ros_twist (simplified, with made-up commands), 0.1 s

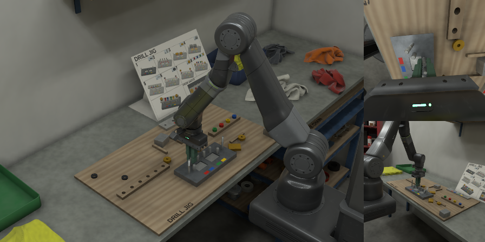R 472 67 64, 0 0 -100, 100 1 0, 10. Base. Camera -458 1136 1163, 56 -62 -55, -74 -68 0

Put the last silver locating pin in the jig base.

twist: {linear: {x: -0.002, y: 0.008, z: -0.022}, angular: {x: 0.00, y: 0.00, z: 0.00}}
gripper: {position: 0.000}
cmd_vel: {linear: {x: 0.000, y: 0.000}, angular: {z: 0.00}}
